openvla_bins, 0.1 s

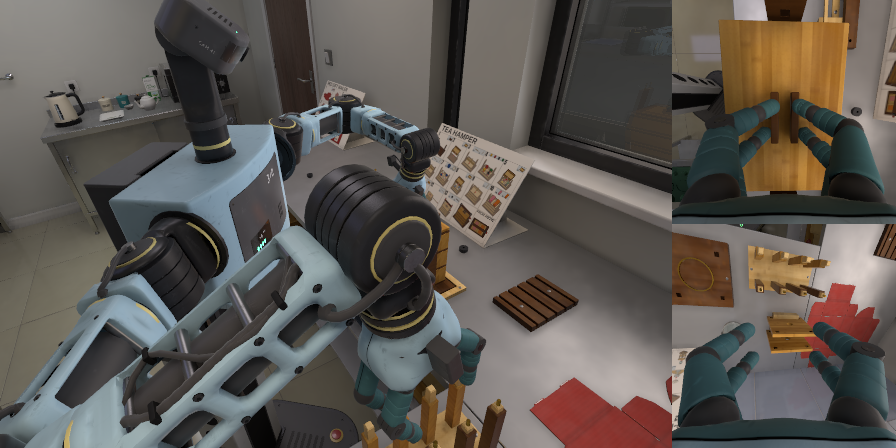R 90 164 375, 31 73 60, 76 -57 30, 59, tips 18 -38 131, 19 38 131, -19 38 131, -19 -38 131. L 173 -37 1006, -5 62 78, 89 -33 32, 12, tips 19 16 129, 19 -12 128, -19 -23 131, -19 24 131. Base. Camera 753, -9 -84 -54

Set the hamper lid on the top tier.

128 128 128 128 128 128 136 128 128 128 128 128 128 128 128 128 128 128 128 128 128 128 128 128 128 93 128 128 128 128 126 128 128 128 128 128 128 128 128 128 128
